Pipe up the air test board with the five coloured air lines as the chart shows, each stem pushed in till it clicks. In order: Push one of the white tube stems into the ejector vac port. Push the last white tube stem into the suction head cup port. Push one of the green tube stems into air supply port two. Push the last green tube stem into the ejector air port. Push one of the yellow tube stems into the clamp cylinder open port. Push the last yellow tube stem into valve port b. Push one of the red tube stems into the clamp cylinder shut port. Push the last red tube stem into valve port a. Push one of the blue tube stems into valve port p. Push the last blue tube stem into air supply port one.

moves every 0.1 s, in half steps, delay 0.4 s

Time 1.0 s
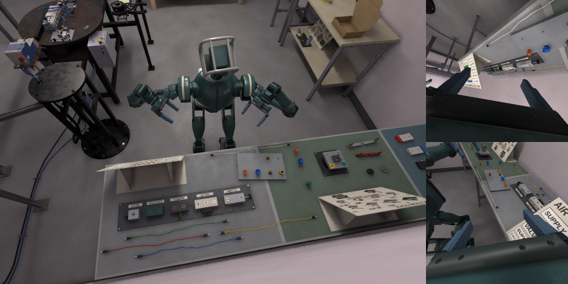C561 R452739419576558470487468406110e378766470 L558752425444564448568499426110e635775463

hold
R500498500 L500498500
R500490500e500490500 L500490500e500490500
R500478500e500476502 L500478500e500478500
R500466500e500466502 L500466500e500466500
R500458500e501462494 L500458500e500460498
R500452500e504464484 L500454500e498456493
R500460500e503468488 L500462500e499462498
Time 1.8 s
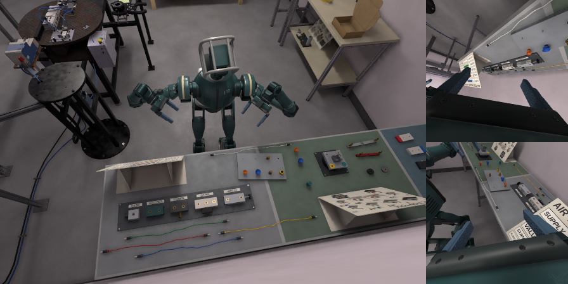C561 R452737419576558470487468406110e378764470 L558749425444564448568499426110e635772463

R500460500e501464494 L500460500e498460500
R500458500e500458498 L500456500e500458500
R500456500e500456502 L500456500e500456500
R500458498e500456502 L500458500e500458500
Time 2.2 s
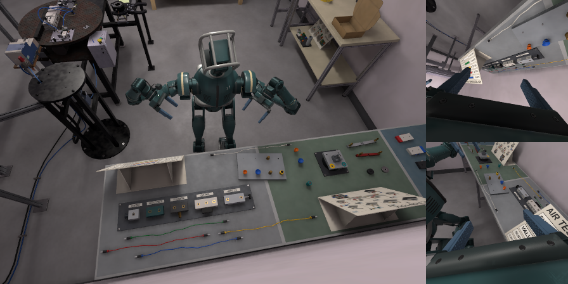C561 R452727419576558470487468406110e379756467 L558740425444564448568499426110e634763462

R500458500e500458500 L500458500e500458500
R500460500e499458504 L500460500e501460502
R500460500e499458504 L500460500e501460502
R500458500e500458502 L500458500e500458500
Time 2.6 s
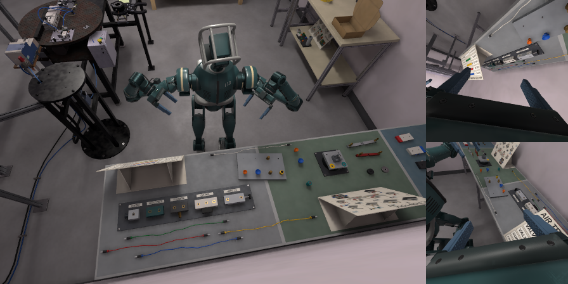C561 R452719419576558470487468406110e379749467 L558732425444564448568499426110e634756462

R500456500e500458500 L500458500e500458500
R500454500e501456496 L500456500e500456500
R500456500e500456500 L500456500e500456500
R500458500e500458502 L500458500e500458500
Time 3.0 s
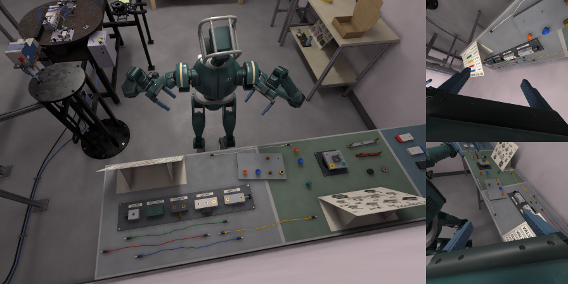C561 R452709419576558470487468406110e379738468 L558721425444564448568499426110e634745462

R500462500e500458502 L500460500e500460500
R500462500e500460502 L500460500e500460500
R500462500e500462500 L500462500e500462500
R500462500e500462500 L500462500e500462502
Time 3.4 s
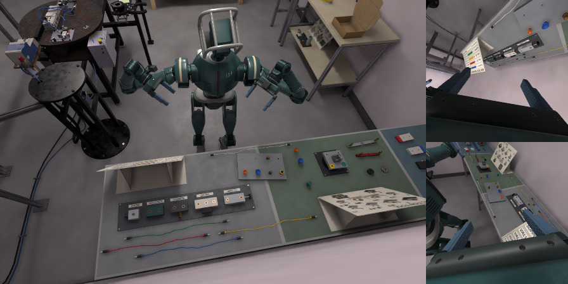C561 R452700419576558470487468406110e379731467 L558713425444564448568499426110e634738462

R500468498e497458514 L500468500e502466507
R500478500e493464519 L500480500e504476509
Re497482512 L500490500
hold
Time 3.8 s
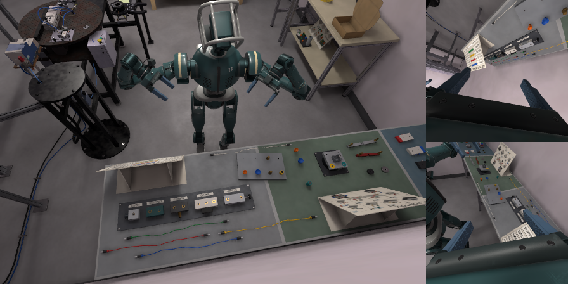C561 R452691419576558470487468406110e379720468 L558703425444564448568499426110e634727462

hold
hold
hold
R500498500 E501504
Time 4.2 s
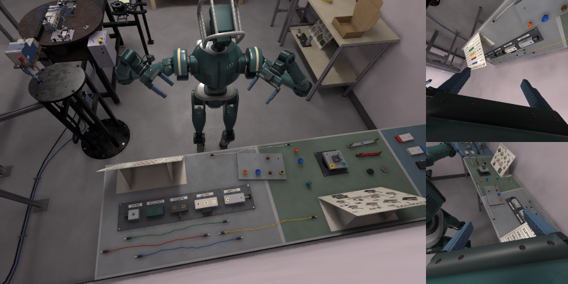C561 R452688420576558470487468406110e378715470 L558700425444564448568499426110e635724464

E507521
E514542
E518554
E515545
hold
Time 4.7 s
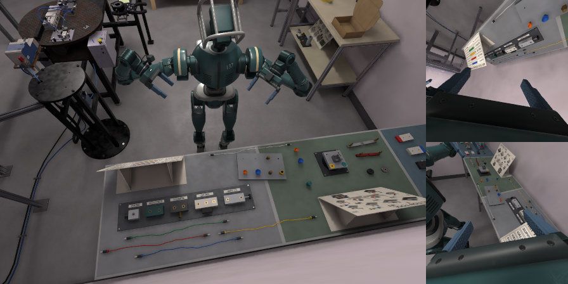C561 R452688419576558470487468406110e378715470 L558700425444564448568499426110e635724463

hold
hold
hold
hold
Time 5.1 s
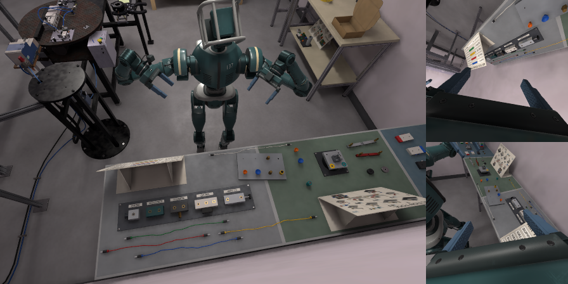C561 R452688419576558470487468406110e378715470 L558700425444564448568499426110e635724463

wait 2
L497500501
L491500503504502506500
L479500506511506512500
L469502511515510518500e495504496
L457500515523514525500e497506497
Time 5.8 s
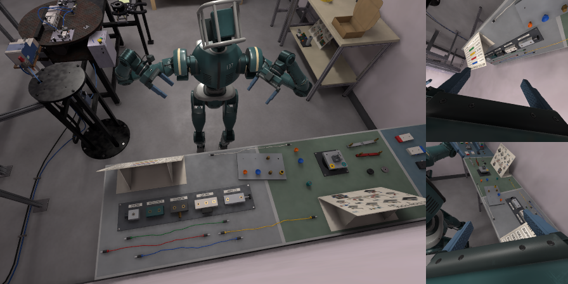C561 R452688419576558470487468406110e378715470 L558700425444564448568499426110e635724463

L446496522532516532500e496506494
L439490526540516538500e491512489
L436480529549518544500e491512489
L435470531558518549500e489514488
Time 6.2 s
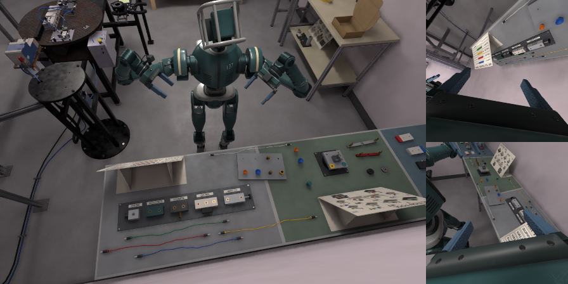C561 R452688419576558470487468406110e378715470 L552701426435562457563513423110e634725462

L439456526567516554500e487516487
L444442517580516558500e486520485
L454432499588514559500e484522484
L465426478599510558500e484524486
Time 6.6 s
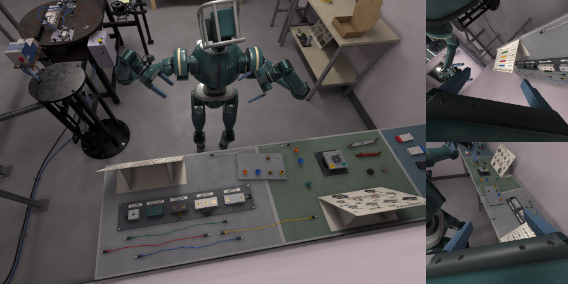C561 R452688419576558470487468406110e378715470 L539697432414549486543554428110e632726460

L477426448610508557500e482524485
L486438415620508557500e480526485
L493460380630506553500e479528487
L498494352635504549500e478528489
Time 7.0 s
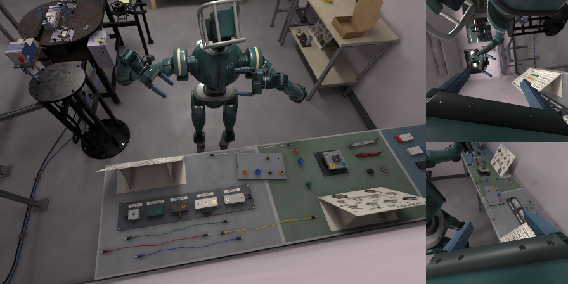C561 R452688419576558470487468406110e378715470 L528684435401508514504597475110e629730457

L499536331641500546500e477530488
L496586320644498541500e475528487
L490634326646498538500
L485678348649498534500
